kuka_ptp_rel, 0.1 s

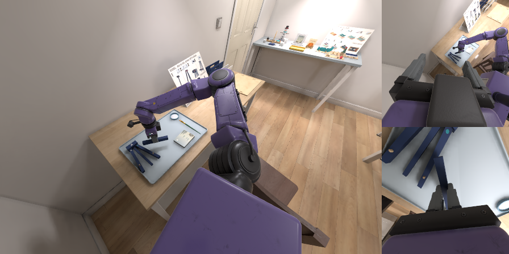R joints 119 64 45 108 72 82 -32, 473 -332 76, 0 0 -100, 72 -69 1, 15. L joints 165 -10 -23 14 120 -139 14, 399 41 789, 44 -61 -65, -89 -39 -23, 94. Torso joints 736. Base. Head -60 48. Camera 89 -68 649, 33 -57 -75, -86 -50 0

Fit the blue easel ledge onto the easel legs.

R: PTP_REL {A1 -1.02, A2 -2.85, A3 0.88, A4 0.82, A5 0.57, A6 -1.07, A7 -3.57}
R: GRIP(0.0)
L: PTP_REL {A1 0.13, A2 -0.10, A3 -0.33, A4 0.26, A5 0.30, A6 0.01, A7 -0.13}
